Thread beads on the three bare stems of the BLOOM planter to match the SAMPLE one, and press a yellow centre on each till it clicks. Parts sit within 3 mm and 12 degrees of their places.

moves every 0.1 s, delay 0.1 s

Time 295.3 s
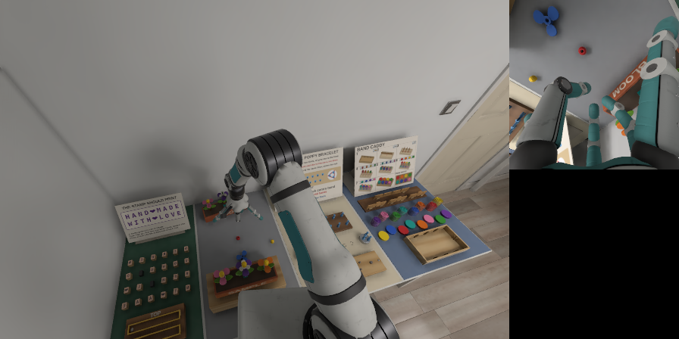C546 R484720384500600501494499600027t500478646i610465632m513517647r487518646l393465635e512574330

R544518478
R544519478
R544519479
R544520479500501500500
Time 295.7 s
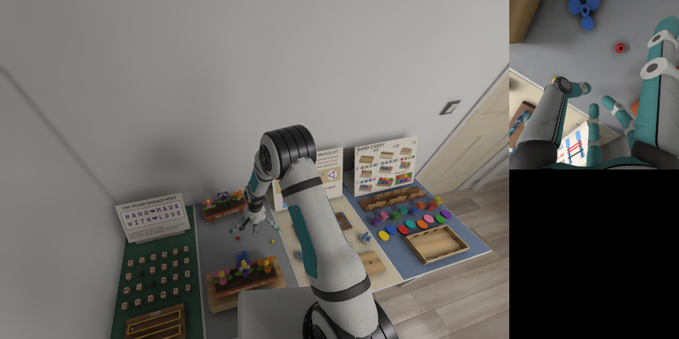C546 R504729374500600500494500600027t500478646i610465632m513517647r487518646l393465635e520574333

R543522479
R535521483
R523520488
R511514494
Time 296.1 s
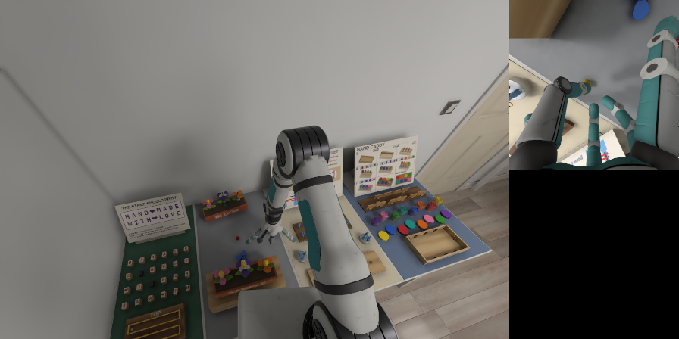C546 R522739366499600500495500600027t500478646i610465632m513517647r487518646l393465635e529579339

R504505497
hold
hold
hold
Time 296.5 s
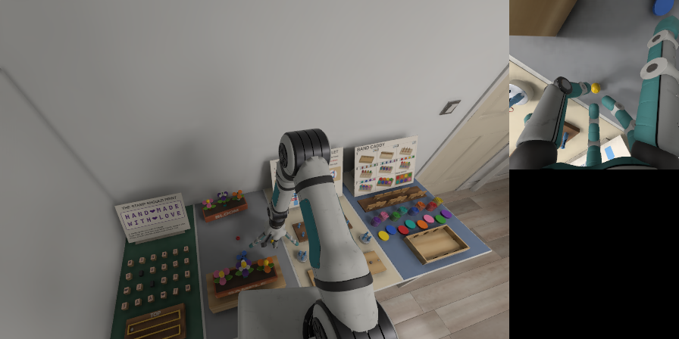C546 R524742364500600500495500600027t500478646i610465632m513517647r487518646l393465635e530580340

R500502500
R499506501
R499510501
R500511500
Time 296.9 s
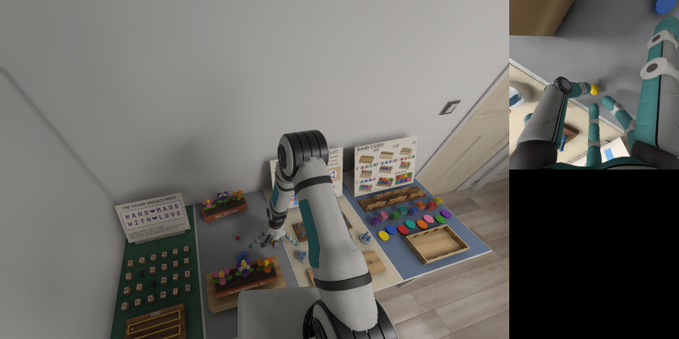C546 R523745365500600500495500600027t500478646i610465632m513517647r487518646l393465635e529583341

R501510499
R501507499500499500500
R501504499
R501500499500500500500
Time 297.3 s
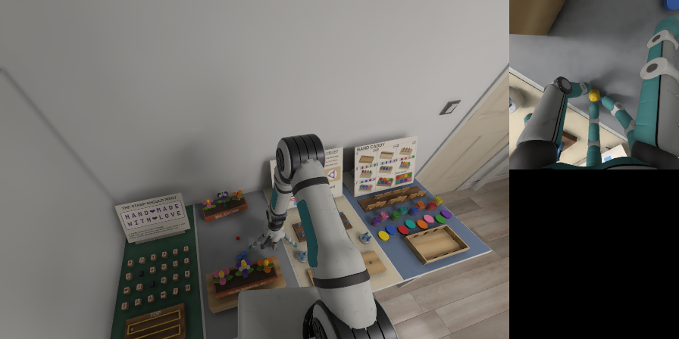C546 R523748365500600500494500600027t500478646i610465632m513517647r487518646l393465635e529586342

hold
R501499499
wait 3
Rt500502500i503499497m498497500r502498500l494498494
Rt500506500m497496500r504495500
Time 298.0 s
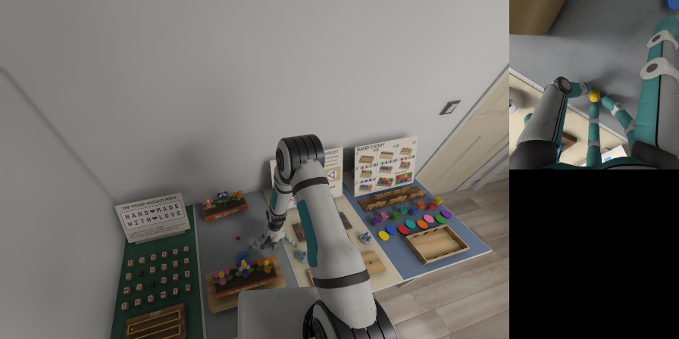C546 R524748365500600500494500600026t500479646i610465632m512517647r487517647l393465635e529586342

Rt500509501m497496500r503496500
Rt500504501m497496500r503496500
Rt500504500m497496500r503496500
Rt500502499m499498499r501499499
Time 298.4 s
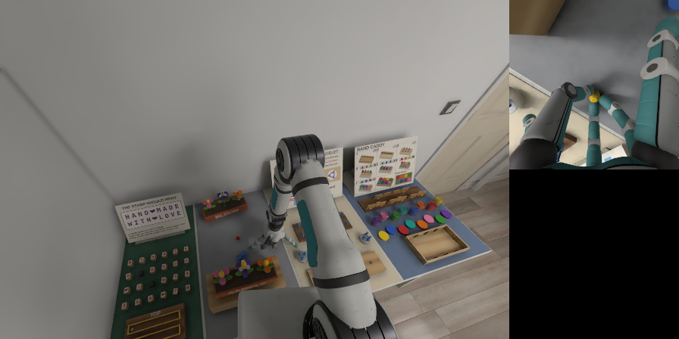C546 R524748365500600500494500600015t500485647i610465632m509513647r490513647l392465633e529586342

Rt500506496i501499499m498497497r502497497l497499497
Rt500508495i497501502m497495496r503496496l501501501
Rt500507496i494502505l504502503
Rt500506497i494502505l505502504
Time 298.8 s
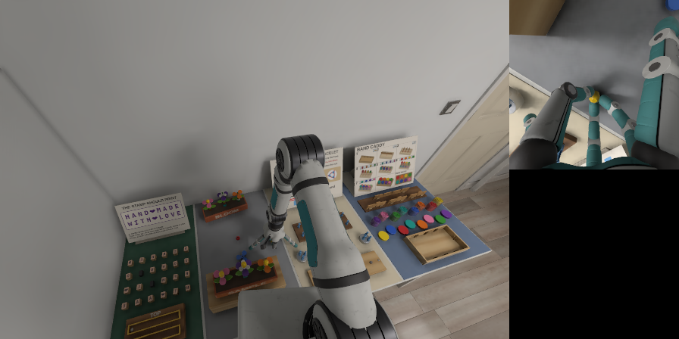C546 R524748365500600500494500600014t500487646i608465633m509513646r491513646l394465635e529586342

R500493501i494502505m496495497l504501503
R498483503i494502505
R491475511i496501503r503496498
R481472524l500500499
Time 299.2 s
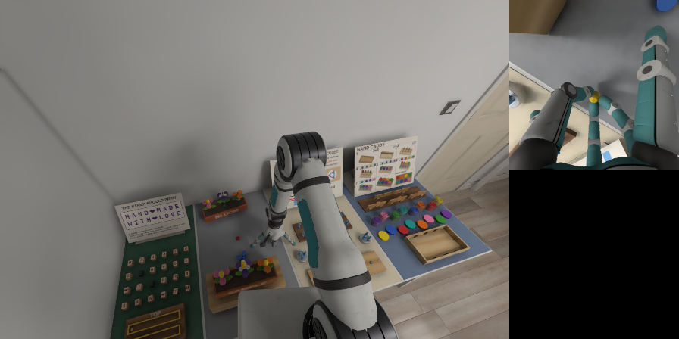C546 R521742367500600500494500600014t500487646i601467640m509513646r491513646l401468640e528581340

R474472533500499500500
R472474535499498500500
R472475537500494500500
R472476537500488500500
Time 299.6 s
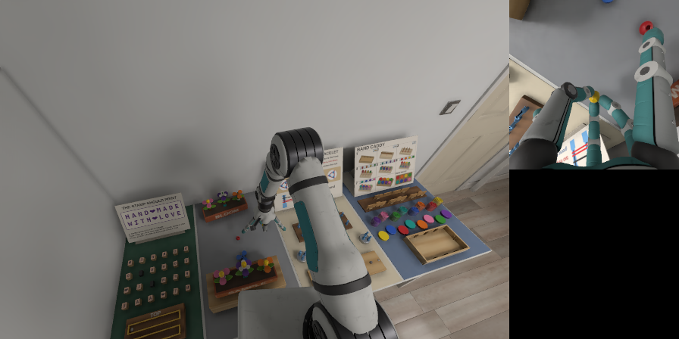C546 R509731383500600500490500599014t500487646i600467640m509513646r491513646l405469643e524578337

R471476536500484500500
R471477536500483501500
R471477537500483501500
R471478537501483500500
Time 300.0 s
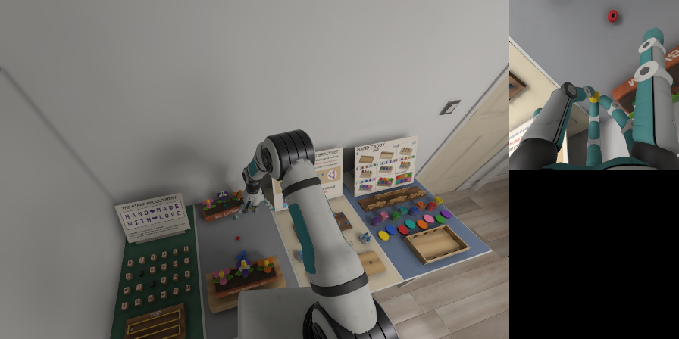C546 R496721400500600499465501594014t500487646i600467640m509513646r491513646l405469643e519581337

R471479537501483500500
R470480538500483501500
R475486533500485501500
R482496523501489500500
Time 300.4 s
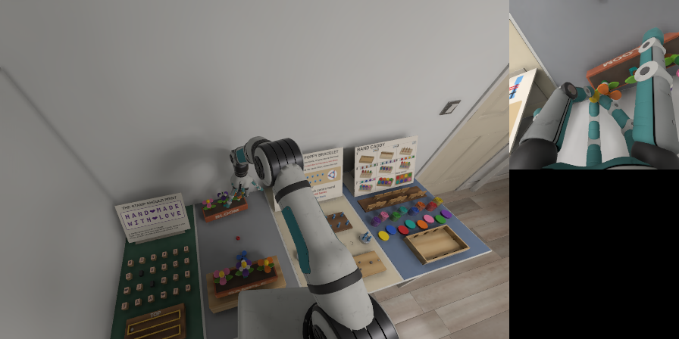C546 R484713414500600499445501583014t500487646i600467640m509513646r491513646l405469643e516587339

R490500513501493500500
R496500505
hold
hold
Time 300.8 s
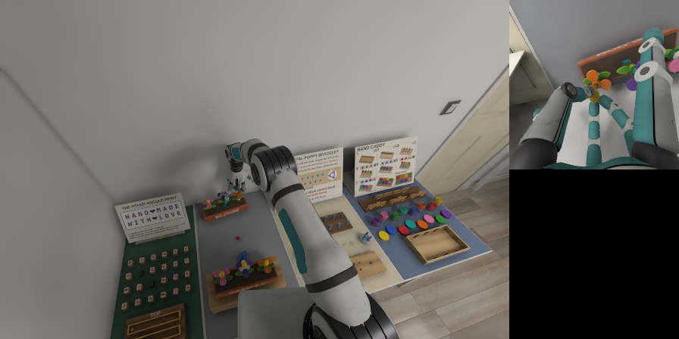C546 R480713419500600500438500578014t500487646i600467640m509513646r491513646l405469643e514595340

hold
hold
R499500497
R498502495
R499504496
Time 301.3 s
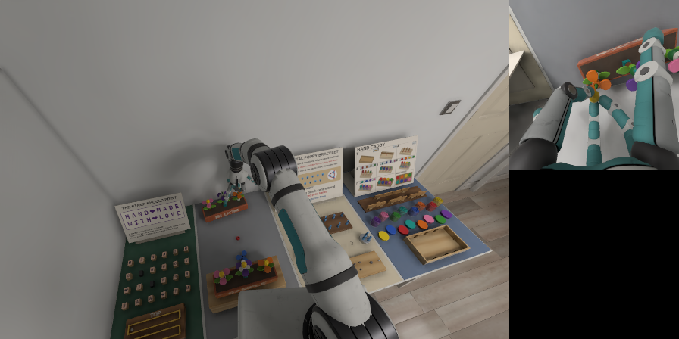C546 R480714419500600500438500578014t500487646i600467640m509513646r491513646l405469643e513594340

R500506498
R501508499
R501509500
hold
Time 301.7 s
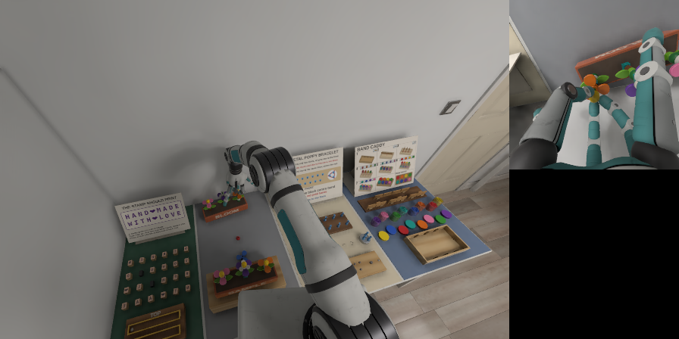C546 R479717418500600500438500578014t500487646i600467640m509513646r491513646l405469643e513597341

R501501499
hold
hold
Rt500508496m496492496r503494497l494498496
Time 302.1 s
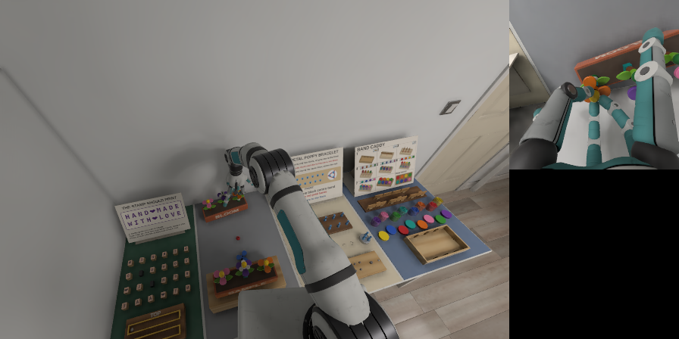C546 R479718419500600500438500578013t500487646i600467640m509513646r491513646l405469643e513598341

Rt500516491i502499498m492486491r508488493l493498495
Rt500525483i502500499m487480485r512482487
Rt500525482i501500499m487481484r512482486l496499497
Rt500525482i501500499l497499498
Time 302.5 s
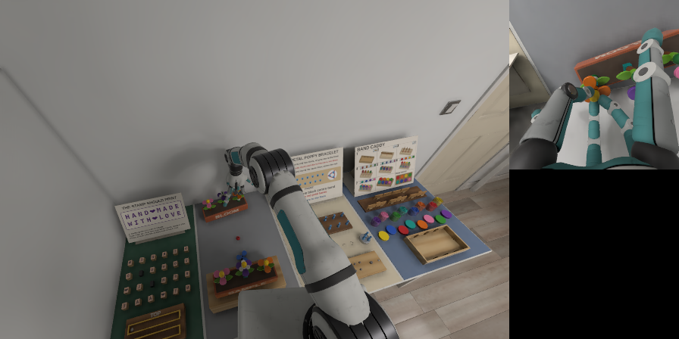C546 R479718419500600500438500578010t500488646i599468640m508511646r492511645l402468641e513598341

Rl498499498
Ri502499499
R501501499
R501503499
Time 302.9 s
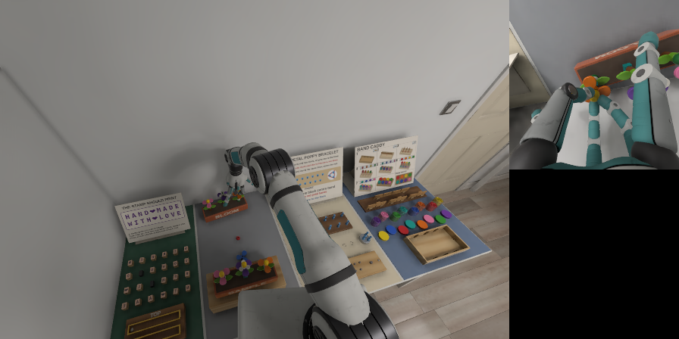C546 R479718419500600500438500578010t500488646i597469642m508511645r492511645l403468642e513598341

R501504499
R501506499
R501508499
R501509499
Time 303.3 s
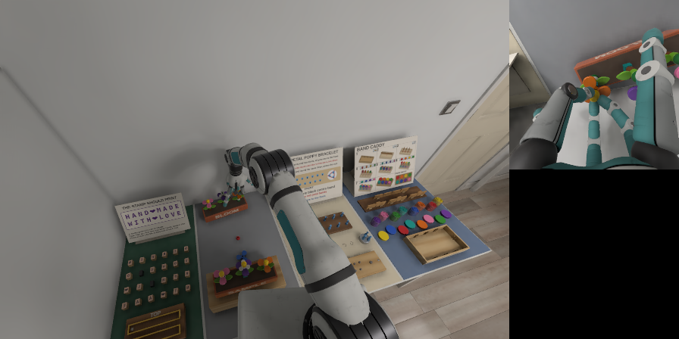C546 R479719419500600500438500578010t500488646i600467640m508511645r492511645l405469643e512599342

R501510499
R501499500i499500500m487482486r512483486
hold
R501501500i498501501
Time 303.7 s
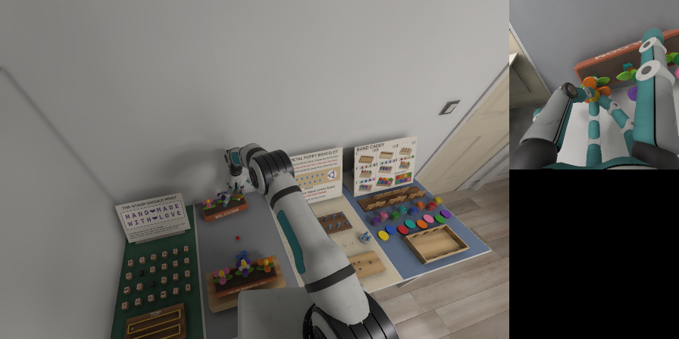C546 R479719419500600500438500578009t500488646i599468640m508510645r492510645l405469643e513598342

Ri496502503
Ri495502503
hold
R501499499i499500500
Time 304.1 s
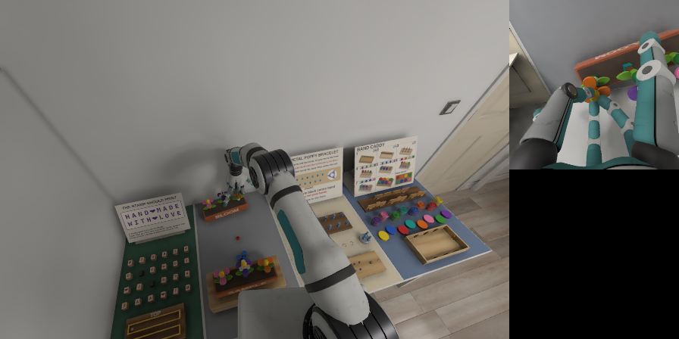C546 R479719419500600500438500578009t500488646i595469643m508511645r493510645l405469643e513598342

Ri499500500
Ri498501501
hold
Ri497501501
R501499499
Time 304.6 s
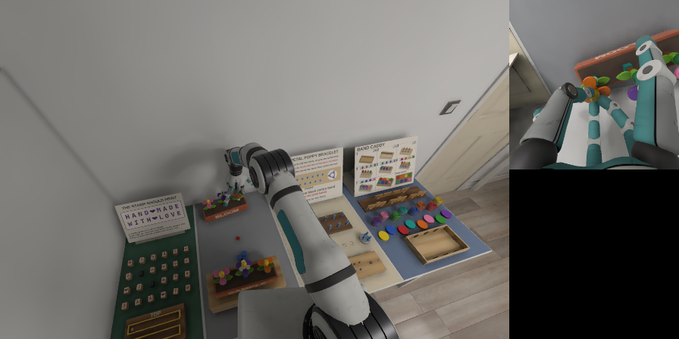C546 R479719419500600500438500578009t500488646i590471645m508511645r493511645l405469643e513598341

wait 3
Rt500516490i499500500m492489492r507489492l497499498
R501500499t500503499i499500500m499498499r501498499l499500500
Rt500499500i501500500m500501500r500501500
Ri501500500
Rt500500499m500500499r500500499
Rt500500499m501500499r499500499l501500500
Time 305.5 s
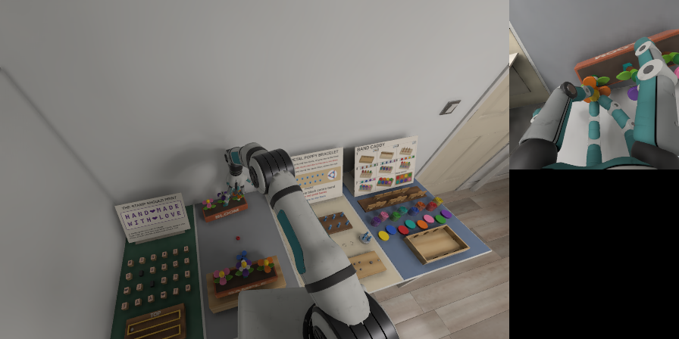C546 R479719419500600500438500578014t500485646i590471645m509512645r491512645l405469643e513598341

Rt500495500i504499498m503504500r497504500l497499498
Rt500492500i512496493m504506501r495506501l490497493
Rt500492501i515495491m504506502r495506502l488496492
Rt500496500i515495490m502503501r498503501l491497493
Ri511496492r500501501l493498494
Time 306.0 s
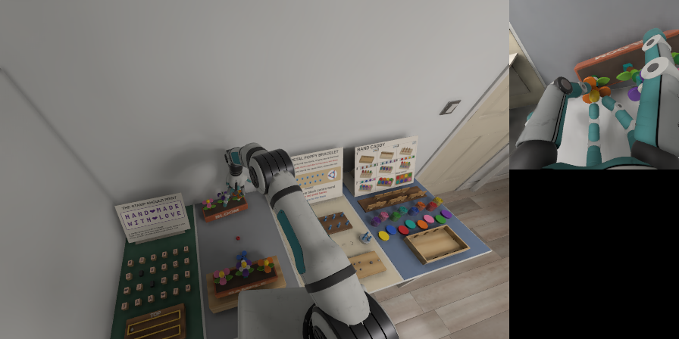C546 R479719418500600500438500578028t500477646i605466636m513518646r487518646l395466636e513598341

R501498499t500501500i507497494l493498494
R502491499500501500500i504498496l492498493
R503479498500503500500
R507467494500507500500i503499497l497499497
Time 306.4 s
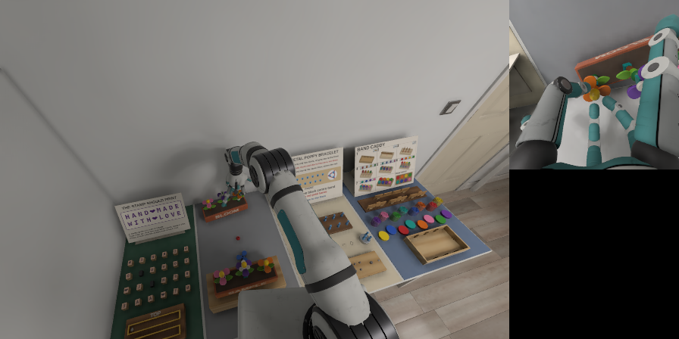C547 R480716418500600500439500579028t500478646i610464632m513518646r487518647l389464631e513597341

R515460486500513500500
R522456481500517500500
R524455479500518500500l498499498
R524456479500518500500
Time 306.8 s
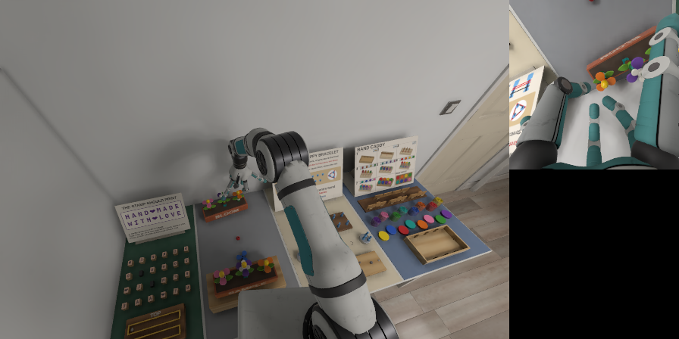C546 R487697411500600501459499591028t500478646i611463631m513518646r487518647l389464631e519575333

R525457479499519500500l498499498
R525457478499519500500
R525457478499518500500
R523462481499516500500
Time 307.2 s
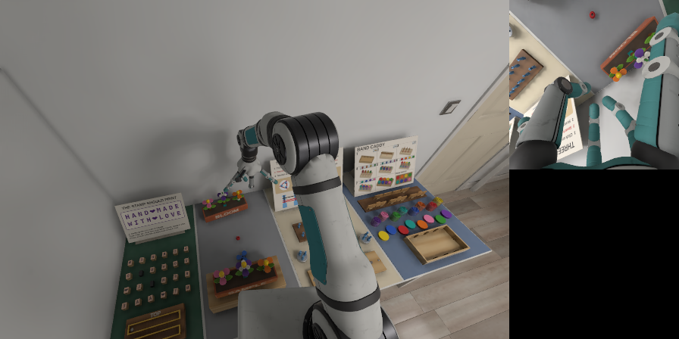C546 R498678402500600501487499599028t500478646i611463631m513518646r487518647l387463629e526558322

R518470484499513500500
R512481490499508500500
R506492496
R502498498500501499500
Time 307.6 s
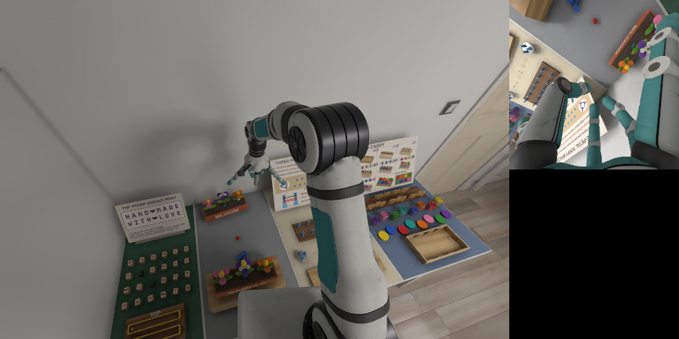C546 R503669398499600500500500600028t500478646i611463631m513518646r487518647l387463629e530552316

R501499499
R501499499500500500500
B498500500
B490498500
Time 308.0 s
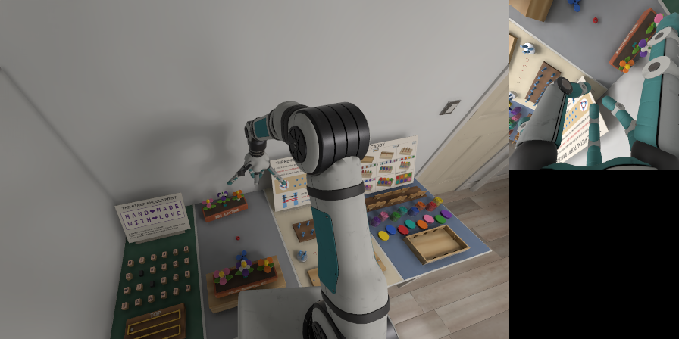C546 R503669398500600500500500600028t500478646i611463631m513518646r487518647l387463629e530552315

R501498498 B480496500
B469495500
B460494500
B452492500
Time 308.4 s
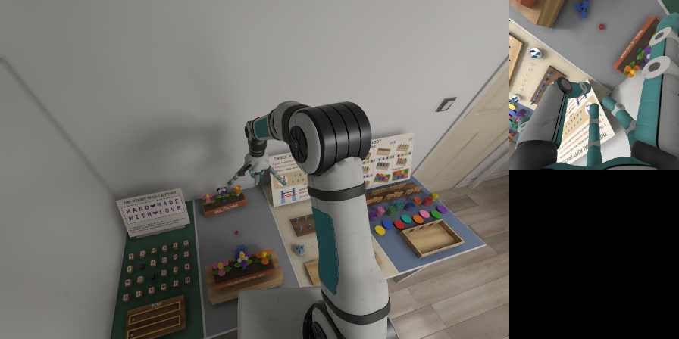C547 R503669397500600500500500600028t500478646i611463631m513518646r487518647l387463629e530551314

B445490500
B440489500
B437489501
B436489501
